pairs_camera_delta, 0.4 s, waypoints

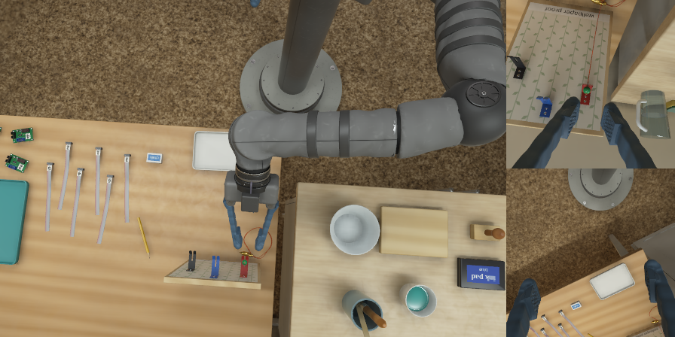R -58 -338 638, 1 12 99, 93 37 -6, 124. L -9 152 735, -5 83 55, 100 8 -3, 27. Camera 1820, -1 -12 -99

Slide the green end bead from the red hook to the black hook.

R: position x=+0 y=+0 z=+0 rotation rx=+0.0 ry=+0.1 rz=+0.0 | L: position x=-10 y=+57 z=+31 rotation rx=-2.2 ry=-0.8 rz=-0.3
